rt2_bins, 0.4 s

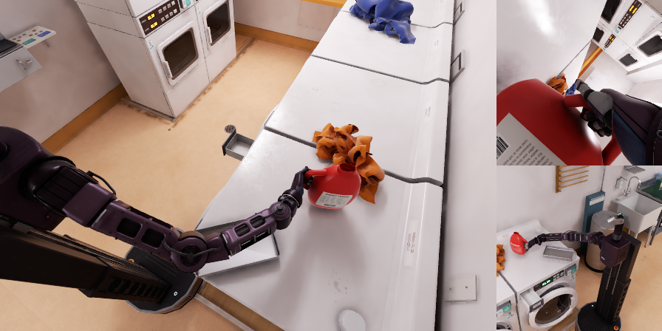R 496 -669 146, 68 -73 -10, 72 69 -7, 0, tips 56 81 64, 18 37 60, 5 34 52, -10 32 54, -24 44 67. Camera 65 -646 805, 48 27 -84, 47 -88 -2

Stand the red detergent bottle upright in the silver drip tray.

0 130 150 131 128 128 142 254 128 128 128 128 127 127 128 128 128 128 128 127 128 128 128
